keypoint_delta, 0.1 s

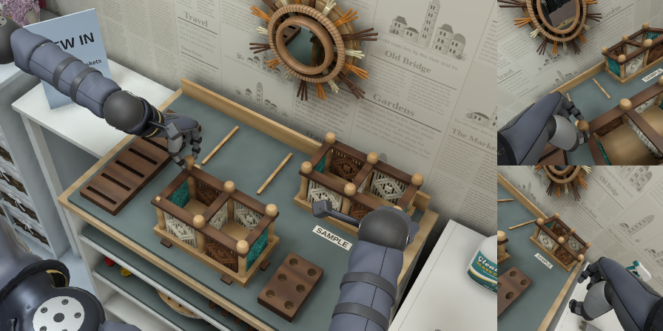R 237 914 586, 0 100 0, 47 0 88, 21, tips 15 22 125, 16 72 126, 6 43 74, -10 41 66, -21 39 60. L -114 969 845, 16 98 -13, -60 -1 -80, 10, tips 15 -29 124, 16 -62 125, 7 -45 62, -10 -43 56, -22 -41 51. Base. Camera 1931, 1 76 65, 100 -1 0

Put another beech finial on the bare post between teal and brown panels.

R500500500502500504498500496t500500500i500499500m500500500r500500499l500500500 L500505500507499508495499492t501487497i502512496r500500500l500500500 B500500500
